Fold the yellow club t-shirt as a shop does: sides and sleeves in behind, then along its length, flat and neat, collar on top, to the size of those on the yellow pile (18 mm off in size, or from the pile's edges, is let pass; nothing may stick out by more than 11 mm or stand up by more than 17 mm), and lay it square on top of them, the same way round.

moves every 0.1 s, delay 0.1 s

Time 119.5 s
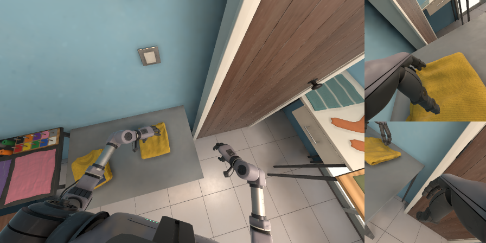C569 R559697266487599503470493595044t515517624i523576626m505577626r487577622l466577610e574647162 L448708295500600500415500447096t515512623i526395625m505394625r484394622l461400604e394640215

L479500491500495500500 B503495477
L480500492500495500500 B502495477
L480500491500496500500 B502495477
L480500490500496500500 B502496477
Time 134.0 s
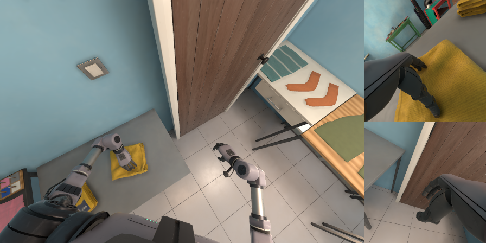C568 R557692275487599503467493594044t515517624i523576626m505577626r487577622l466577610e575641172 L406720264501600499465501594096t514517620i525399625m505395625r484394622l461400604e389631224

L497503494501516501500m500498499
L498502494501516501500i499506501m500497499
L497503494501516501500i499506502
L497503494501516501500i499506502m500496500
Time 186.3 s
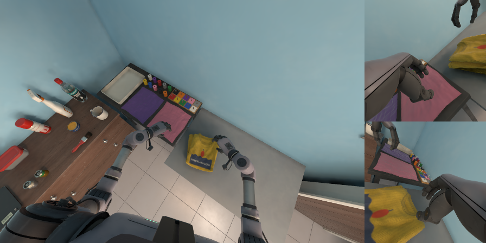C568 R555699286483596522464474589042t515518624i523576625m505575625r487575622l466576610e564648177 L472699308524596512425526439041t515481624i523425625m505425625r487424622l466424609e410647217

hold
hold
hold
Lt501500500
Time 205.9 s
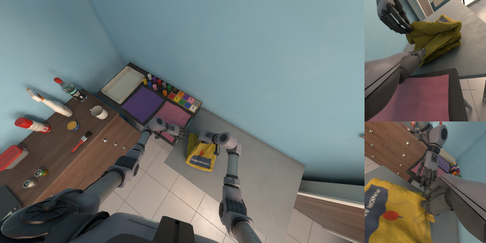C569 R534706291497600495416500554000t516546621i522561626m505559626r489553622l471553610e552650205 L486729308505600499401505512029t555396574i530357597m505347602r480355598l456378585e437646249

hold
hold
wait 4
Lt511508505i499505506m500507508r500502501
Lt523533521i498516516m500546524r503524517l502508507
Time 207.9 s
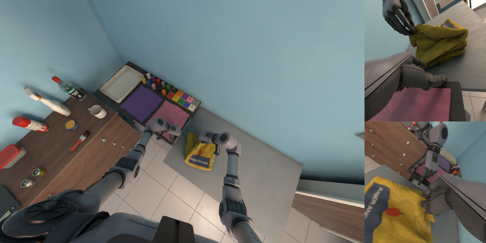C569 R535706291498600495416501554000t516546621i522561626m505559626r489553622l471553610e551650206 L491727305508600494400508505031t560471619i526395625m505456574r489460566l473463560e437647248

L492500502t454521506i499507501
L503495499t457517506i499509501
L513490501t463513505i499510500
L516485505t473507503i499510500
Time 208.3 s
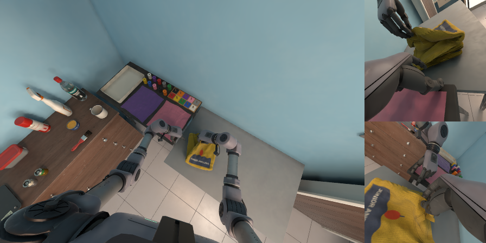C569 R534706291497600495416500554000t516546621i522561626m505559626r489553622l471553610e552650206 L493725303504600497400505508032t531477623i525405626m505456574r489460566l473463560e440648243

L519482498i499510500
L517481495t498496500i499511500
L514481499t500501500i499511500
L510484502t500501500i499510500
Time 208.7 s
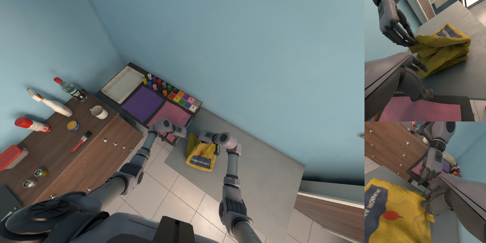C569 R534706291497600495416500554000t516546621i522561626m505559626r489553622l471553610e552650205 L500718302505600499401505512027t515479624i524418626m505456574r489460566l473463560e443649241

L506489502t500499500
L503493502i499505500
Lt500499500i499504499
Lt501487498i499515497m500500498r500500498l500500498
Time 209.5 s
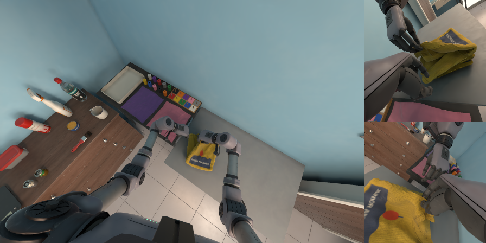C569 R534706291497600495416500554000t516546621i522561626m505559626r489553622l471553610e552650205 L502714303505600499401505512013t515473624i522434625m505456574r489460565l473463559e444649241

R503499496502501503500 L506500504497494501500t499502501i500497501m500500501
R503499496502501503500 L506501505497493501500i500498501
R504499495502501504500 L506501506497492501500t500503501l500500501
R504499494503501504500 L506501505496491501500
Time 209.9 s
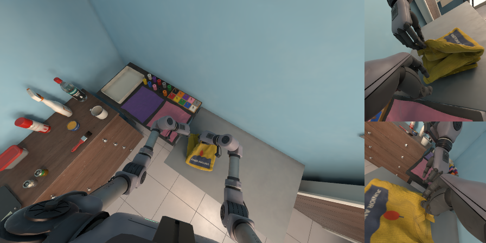C569 R535705290493600499417495555000t516546621i522561626m505559626r489553622l471553610e554651202 L505714305504600495400504502015t515474625i522433626m505456574r489460566l473462559e446648243

R505499494503501504500 L507500505496491501500
R505498493503501505500 L508500506496490502500
R505498493504501505500 L508500507496489502500
R505498493504501504500 L508501506495489502500
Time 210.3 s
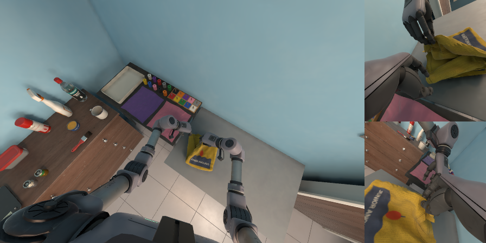C569 R537705287486599503418487556000t516547621i522561626m505559626r489553622l471553610e557651197 L508714307502599489401501488015t515475625i522433626m505456574r489460566l473462560e449647244

R504499493503502505500 L507501506495489502500
R505499494503502505500 L508501506495488502500
R505499494503501505500 L508501505495488501500
R505498494503501504500 L508502505495488501500
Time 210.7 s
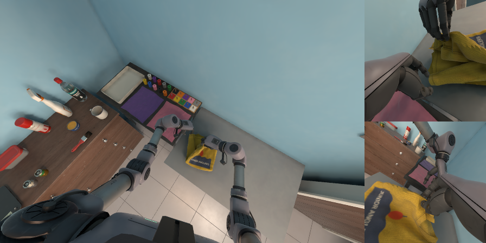C569 R539704285480598508421479557000t516547621i522561626m505559626r489553622l471553610e559651193 L511714309502598483404497473015t515475625i522433626m505456574r489460566l473462560e450647246

R504499494503501504500 L507502505495489502500
R504499495503501504500 L508502504496491502500
R503499496502501503500 L507502504497492501500
R502500496502501502500 L506503504497492501500
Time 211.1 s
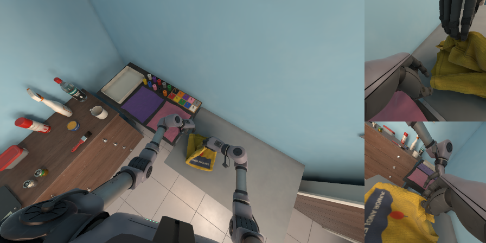C569 R540703283474596513423471557000t516547621i522561626m505559626r489553622l471553610e561651190 L514715311503597476409493458015t515475625i522433626m505456574r489460566l473462560e453645248

R501500498 L506505504496492501500
R501500499r500498499 L507505504496491501500
L507505503497492501500
L506506502497492501500
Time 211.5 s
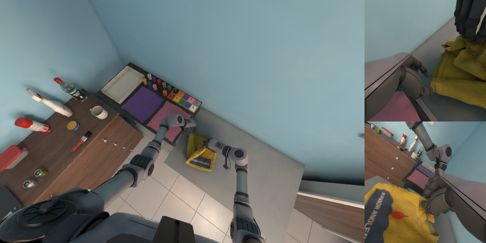C569 R541703282473595515424469557000t516547621i522561626m505559626r489553622l471553610e561650188 L517717313505595471416488446015t515475625i522433626m505456574r489460566l473462560e455644251

L505506502497492501500
L505506503497493501500
L504506502497493501500
L504507501497493501500
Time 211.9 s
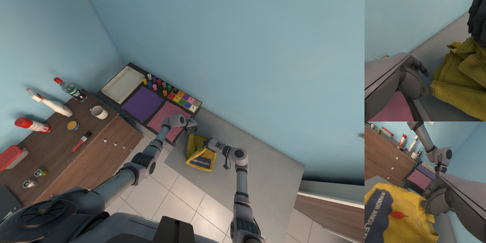C569 R541703282473595515424469557000t516547621i522561626m505559626r489553622l471553610e561650188 L520720313507594467423484438015t515475625i522433626m505456574r489460566l473462560e457643253

L504507501497494501500
L504505502497495501500
L503505501498495501500
L502505500498495501500
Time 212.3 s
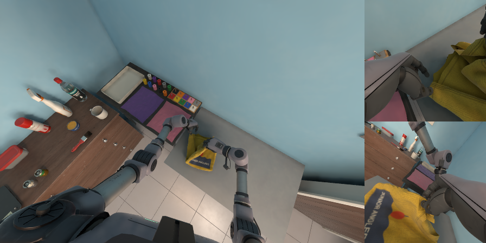C569 R541703282473595515424469557000t516547621i522561626m505559626r489553622l471553610e561650188 L521722314509592463429480433015t515475625i522433626m505456574r489460566l473462560e459641256

L502505500498495501500
L502504501499496500500
L502503500499498500500
hold
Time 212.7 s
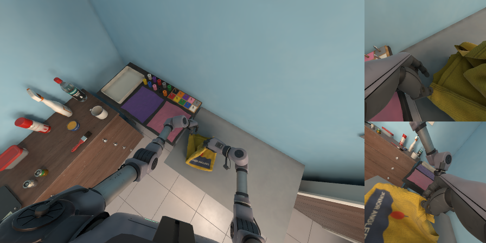C569 R541703282473595515424469557000t516547621i522561626m505559626r489553622l471553610e561650188 L522724314511592462434478429015t515475625i522433626m505456574r489460566l473462560e459640257

hold
hold
hold
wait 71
L499502500
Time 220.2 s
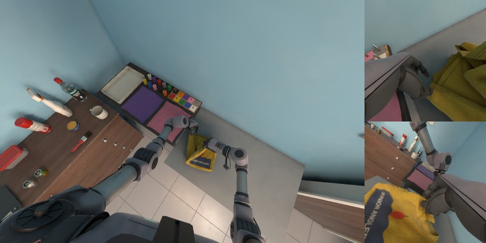C569 R541703282473595515424469557000t516547621i522561626m505559626r489553622l471553610e561650188 L522725314511592461434478429015t515475625i522433626m505456574r489460566l473462560e459640257

L498505500
L498506500
L498507501500499500500
L498507500
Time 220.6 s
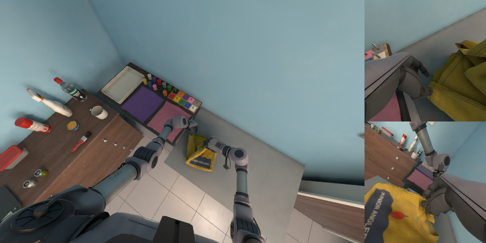C569 R541703282473595515424469557000t516547621i522561626m505559626r489553622l471553610e561650188 L522727314511592461434477428015t515475625i522433626m505456574r489460566l473462560e459640258

L498508500
L499507500
L499505500t500498500i500502500
hold
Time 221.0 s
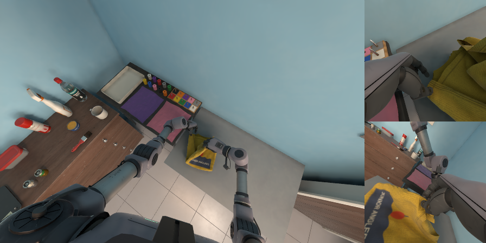C569 R541703282473595515424469557000t516547621i522561626m505559626r489553622l471553610e561650188 L521730314511591461434477428015t515475625i522433626m505456574r489460566l473462560e460638261

L500502498t500497500i500502500
Lt500495499i499504499m500500499l500500499
L500501498t500498500i500503500m500500499
L500500498t500497499i499504499
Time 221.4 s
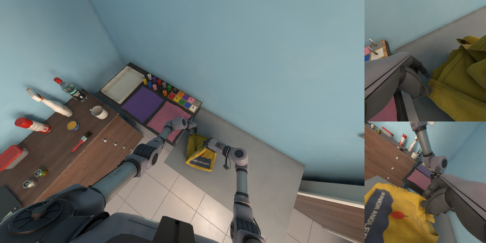C569 R541703282473595515424469557000t516547621i522561626m505559626r489553622l471553610e561650188 L521730313511591461434477428009t515470624i522437625m505456574r489460566l473462559e460638261

L500500497t501490497i499510497m500500498r500500498l500500499
L501500498t500498500i500502500m500500501r500500501l500500501
L501500498t501492498i500507498m500501500r500500499l500501500
Lt502481492i499518491m500500498r500500498l500500498
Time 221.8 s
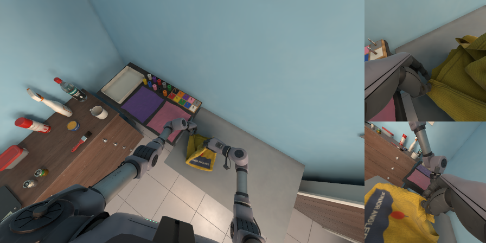C569 R541703282473595515424469557000t516547621i522561626m505559626r489553622l471553610e561650188 L521730312511592461434477428001t515465623i521442624m505457574r489460566l473462559e459639260

L500500498t504466483i497532481m500500497
L500500498m500500497r500500497l500500497
L501501498m500500497r500500497l500500498
L501501498t508474486i498523485m500500497l500500498
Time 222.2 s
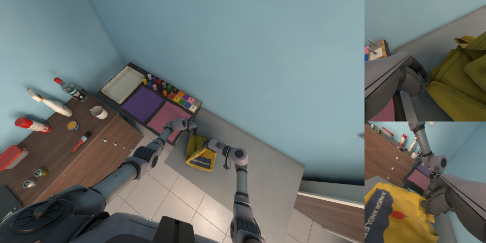C569 R541703282473595515424469557000t516547621i522561626m505559626r489553622l471553610e561650188 L521730312511592461434477428000t511447616i520462615m505457570r489460562l473462556e459639259

L501500498t507484492i499513492m500500497r500500497l500500498
Lt507486493i500508496m500500497r500499497l500500498
Lt506487494m500500497l500499498
Lt503520509i502480511m500500507r500501507l500500505
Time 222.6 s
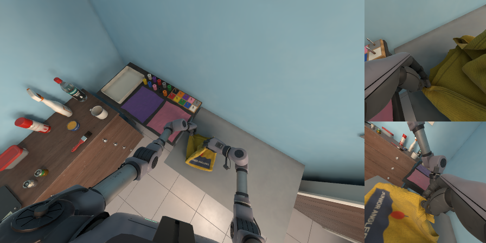C569 R541703282473595515424469557000t516547621i522561626m505559626r489553622l471553610e561650188 L522731311511591461434477428000t512443615i520464615m505456567r488459558l473462554e459640258

Lt503525509i501484510
Lt503521508i501487509
Lt504515506i501491506m500500502
Lt504517505i501492504
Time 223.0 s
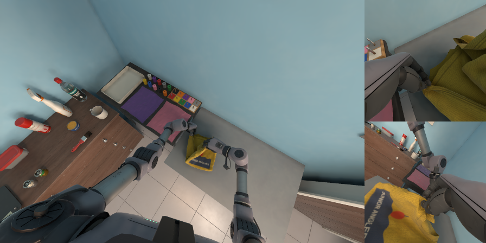C569 R541703282473595515424469557000t516547621i522561626m505559626r489553622l471553610e561650188 L522730311511591461434477428000t511451620i520459622m505456574r489460566l473462559e459640258

Lt504512504i500495502
Lt504508504
hold
Lt505504504
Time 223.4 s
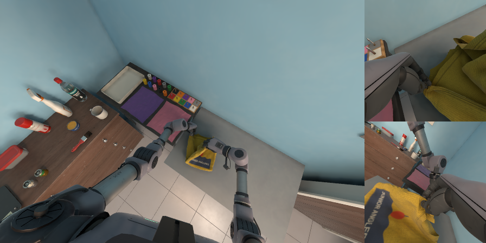C569 R541703282473595515424469557000t516547621i522561626m505559626r489553622l471553610e561650188 L522730311511591461434477428000t510454621i520459622m505456575r489460566l473462559e459640258

Lt505503503
Lt505502502
Lt505501502
Lt505501502
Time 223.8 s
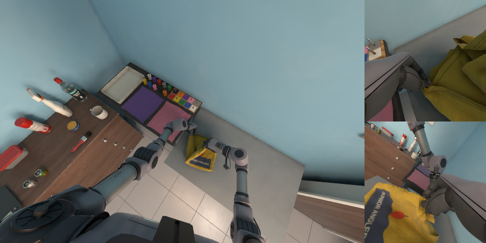C569 R541703282473595515424469557000t516547621i522561626m505559626r489553622l471553610e561650188 L522730311511591461434477428000t510452623i520457623m505456575r489460566l473462559e459640258

Lt505501502
Lt506493497i499508496m500500499r500499499
Lt508478489i498522487m500500497r500500497l500500498
Lt510466479i497533475
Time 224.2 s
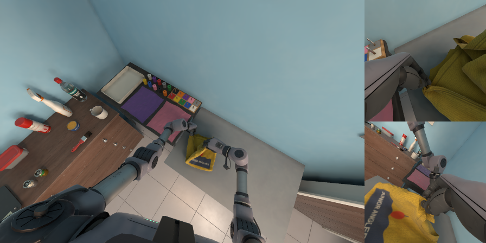C569 R541703282473595515424469557000t516547621i522561626m505559626r489553622l471553610e561650188 L522730311511591461434477428000t510450622i520459622m505456574r489460565l473462559e459640258

Lm500500497r500500497l500500497
Lt510471482i498526478m500500497r500500497
Lt511474484i499521482m500500497r500500497l500500498
Lt511475485i499519484m500500497r500500497l500500498
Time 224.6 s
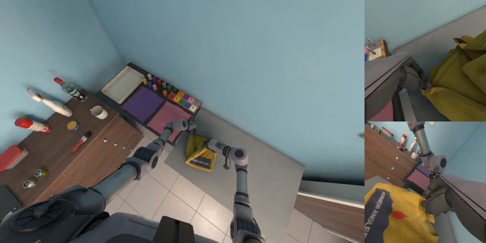C569 R541703282473595515424469557000t516547621i522561626m505559626r489553622l471553610e561650188 L522730311511591461434477428000t509443618i519470616m505453571r489460561l473462556e459640258

Li499517486m500500497r500499497l500500498
Lt510477486m500500497r500499497l500499498
Lm500500497l500499498
Lt510479487i499519484m500500497r500499498l500499498
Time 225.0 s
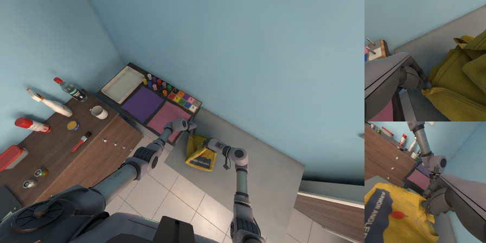C569 R541703282473595515424469557000t516547621i522561626m505559626r489553622l471553610e561650188 L522730311511591461434477428000t510440616i519469617m505451570r488459557l473461553e459640258

Ll500499498
Lr500499499
Lt509481489m500501498r500498499l500499499
hold
Lr500499500
hold
hold
Li499517485
hold
hold
Li499516486
hold
Li499515487
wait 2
L503500501
L506499503
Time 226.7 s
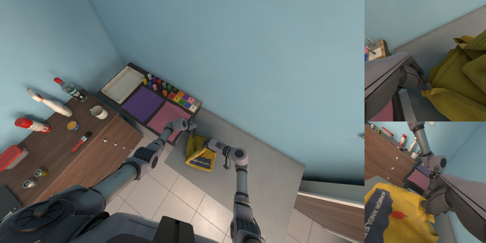C569 R541703282473595515424469557000t516547621i522561626m505559626r489553622l471553610e561650188 L522730311511591461434477428000t509439617i519471615m505450570r488457556l472460551e459640258

L508498504
L507498505
L506496506
L506493508
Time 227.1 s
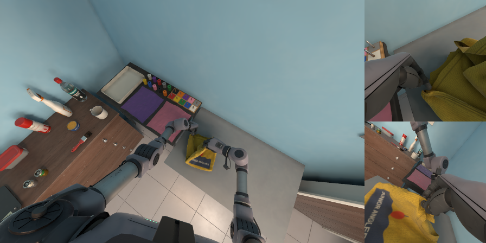C569 R541703282473595515424469557000t516547621i522561626m505559626r489553622l471553610e561650188 L525730313511591461434477428000t509439616i519471615m505450570r488457556l472460551e462636263

L505491508
L504489506500501500500t506517508i502479511m500503500r500502503l500501502
L502489503501501500500t505518507i502478511m500504502r500502506l500502505
L501490501501501499500t504517506m500505502r500502507l500502506
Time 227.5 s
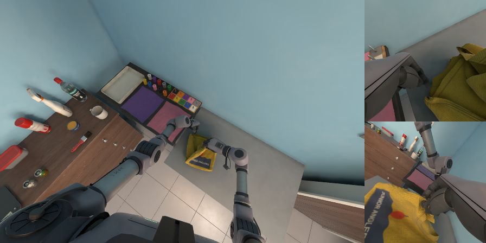C569 R541703282473595515424469557000t516547621i522561626m505559626r489553622l471553610e561650188 L527726315511591461434477428000t509441618i519467618m505450570r488457556l472460551e463635264

L499491500501501498500i501489504m500504502r500501506l500501505
L498491500502502498500m500503502r500501504l500500503
L497492500t503508503l500500502
L498494499501501499500t503507502i501492503
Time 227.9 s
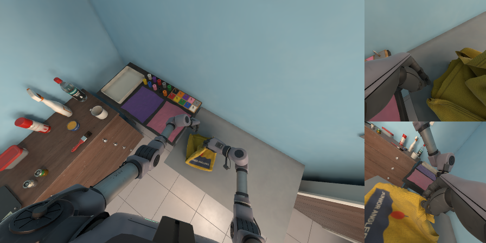C569 R541703282472595515424469557000t516547621i522561626m505559626r489553622l471553610e561650188 L526722316512592463432481429000t510451621i520457623m505456573r489460565l473462558e461639258

L498495499501501499500r500500501
L498496499t502506502
Lt502505502i501493503
L499500500r500500499
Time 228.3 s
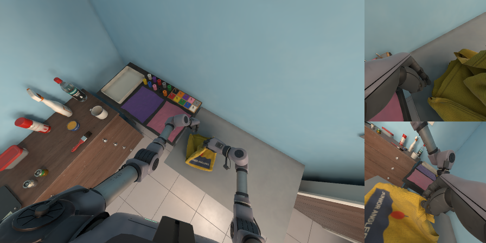C569 R541703282472595515424469557000t516547621i522561626m505559626r489553622l471553610e561650188 L526720316513593464431482430000t510451621i520457623m505457573r489460566l473462559e460640256

Lm500500499
Lt501503500i500494502m500500498r500500498l500500499
Lm500500497r500500497l500500498
hold
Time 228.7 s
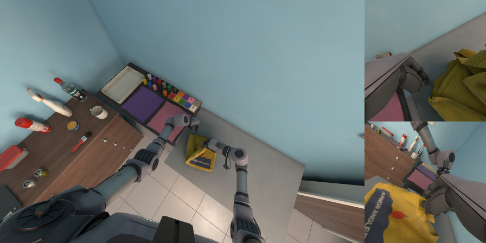C569 R541703282473595515424469557000t516547621i522561626m505559626r489553622l471553610e561650188 L525720316513593464431482430000t509451620i520458622m505457572r489460564l473462558e460640256

Lt500506502i501489505m500500502l500500498
Lt495522505i502473507m500498520l500500499
Lt498542505i504454505m500479543r500500502l500500501
Lt499549501i505449498m500446549r500500503l500500502
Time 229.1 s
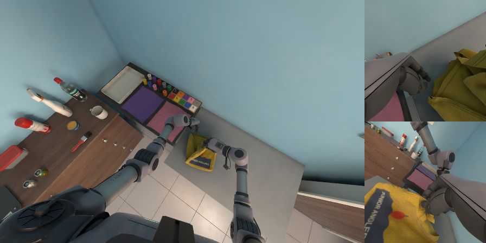C569 R541703282473595515424469557000t516547621i522561626m505559626r489553622l471553610e561650188 L525720316513593464431482430012t506471625i522434629m505455593r489460562l473462556e460640256

Lt504539498i504462496m500446533r500500504l500500503
Lt505522498i502479496
Lt505512498i501489497m500483500r500500501
Lm500490500
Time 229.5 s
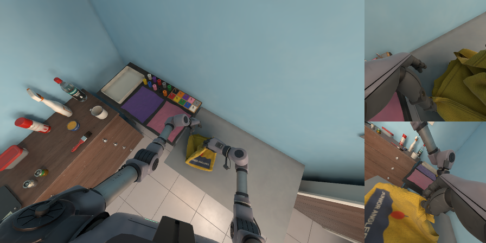C569 R541703282473595515424469557000t516547621i522561626m505559626r489553622l471553610e561650188 L525720316513593464431482430096t511510623i526397625m505400626r489460566l473462559e460640256

Lt502503500m500493500
Lt502501500
hold
L500500500500501500500t501495502i500502501m500502500
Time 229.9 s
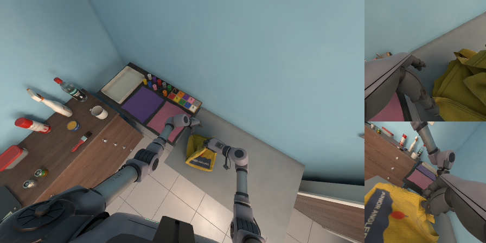C569 R541703282473595515424469557000t516547621i522561626m505559626r489553622l471553610e561650188 L525720316513593464431482430096t514513622i526394624m505394626r489460566l473462559e460640256

L500500498501502500500t501493502i500504502m500505500
L499500496501504499500i499506501m500506500
L498500493501504499500t501495501
L498500495501504500500t500495500i500503500m500504500
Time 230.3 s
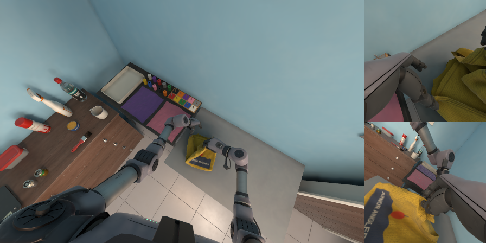C569 R541703282473595515424469557000t516547621i522561626m505559626r489553622l471553610e561650188 L525720314512593465428484433090t515506625i525403627m505399626r489460566l473462559e460641255

L499500495501505500500i500503499m500504500
L499500495500505500500t500497500i500503498m500505500
L498500494500505500500t500496500m500504500
L498500495501504500500t500496500i500504499m500504500
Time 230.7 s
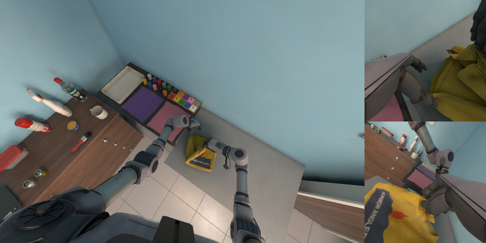C569 R541703282473595515424469557000t516547621i522561626m505559626r489553622l471553610e561650188 L524720312509593465423484438080t515501625i525408626m505405626r489460566l473462559e459642253

L498500495501504500500i500502500m500505500
L499500495501505500500t500497500i500504500m500506500
L499500496501505499500t500497500i500504500
L499500496501504499500t500495500m500505500
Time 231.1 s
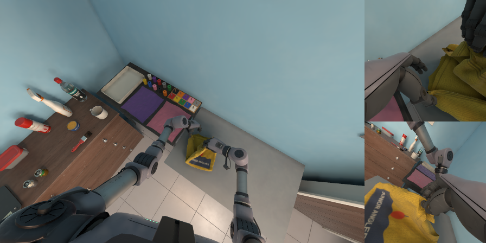C569 R541703282473595515424469557000t516547621i522561626m505559626r489553622l471553610e561650188 L524720310507594466419486443070t515497625i524412626m505411626r489460566l473462559e459643252

L498501495501504500500t500497500i500504500m500505500
L499501495500505500500t500496500i500504500m500505500
L499500496500505500500t500494500i500504500m500505500
L499500497501505500500t500495500i500504500m500505500
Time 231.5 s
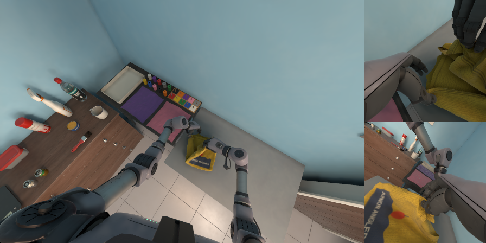C569 R541703282473595515424469557000t516547621i522561626m505559626r489553622l471553610e561650188 L523720308505594466415486449060t515492625i524417626m505417626r489460566l473462559e459643251

L499501495501504500500t500493500i500505500m500505500
L499501495501504500500t500496500i500505500m500505500
L499500496501505500500t500496500i500505500m500506500
L499500497501505499500t500496500i500505500m500506500
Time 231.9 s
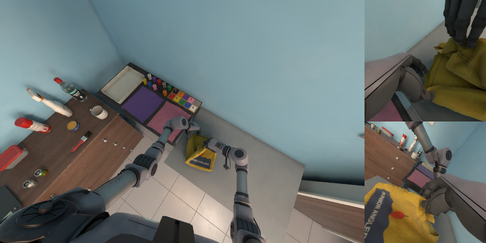C569 R541703282473595515424469557000t516547621i522561626m505559626r489553622l471553610e561650188 L522720306503595468412487454048t515486625i523423626m505423626r489460566l473462559e459643250

L499500497501504499500t500496500i499506500m500506500
L499501496500504500500t500496500
L499502496500504500500t500495500i500503500
L499503497500503500500t500499500
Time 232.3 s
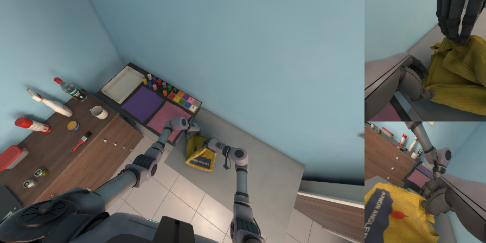C569 R541703282473595515424469557000t516547621i522561626m505559626r489553622l471553610e561650188 L522721305502595468409488460037t515481625i523428626m505429626r489460566l473462559e458643250

L499505496500502500500t500493499i500504499m500504499r500500499l500500499
L499506497500502500500t500497500i500501500m500500499r500501500l500501500
L500506497500503500500m500499500r500500501
L500506499i500498500r500500501l500500501
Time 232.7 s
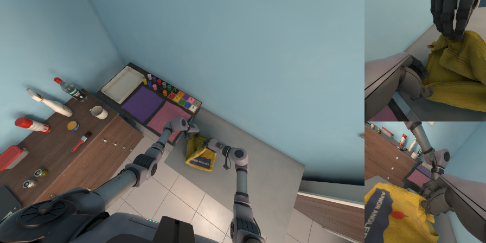C569 R541703282473595515424469557000t516547621i522561626m505559626r489553622l471553610e561650188 L521723303500595468408488463032t515477625i523430625m505430625r489460566l473463559e458643251

L500506499500501500500
L499506499
L500506500
L500506500
